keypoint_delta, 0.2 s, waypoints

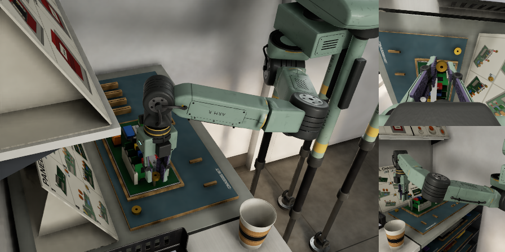R -23 803 760, 0 100 0, -88 0 -47, 23. Base. Camera 932, 5 64 76, 100 -8 0

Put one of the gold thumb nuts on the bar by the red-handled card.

R498474508469500499531500501 B499500500
